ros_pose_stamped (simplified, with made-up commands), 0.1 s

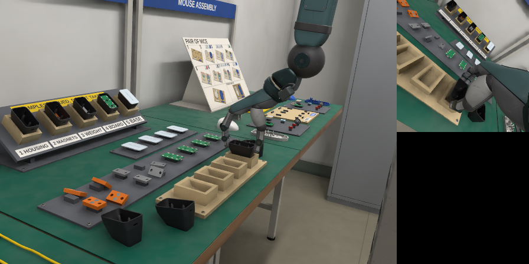R 73 -451 54, 1 0 -100, -1 -100 0, 53, tips 15 11 125, 24 79 125, 6 79 125. Base. Camera 855 -169 310, -86 -44 -28, -47 88 8
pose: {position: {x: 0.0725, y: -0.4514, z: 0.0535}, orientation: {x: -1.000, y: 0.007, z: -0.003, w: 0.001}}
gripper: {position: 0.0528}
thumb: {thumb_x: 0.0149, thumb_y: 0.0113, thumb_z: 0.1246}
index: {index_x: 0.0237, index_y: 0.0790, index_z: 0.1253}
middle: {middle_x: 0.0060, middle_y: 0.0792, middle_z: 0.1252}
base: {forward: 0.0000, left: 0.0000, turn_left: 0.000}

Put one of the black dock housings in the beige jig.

pose: {position: {x: 0.0724, y: -0.4514, z: 0.0492}, orientation: {x: -1.000, y: 0.007, z: -0.003, w: 0.001}}
gripper: {position: 0.0378}
thumb: {thumb_x: 0.0152, thumb_y: 0.0197, thumb_z: 0.1235}
index: {index_x: 0.0229, index_y: 0.0747, index_z: 0.1246}
middle: {middle_x: 0.0060, middle_y: 0.0749, middle_z: 0.1245}
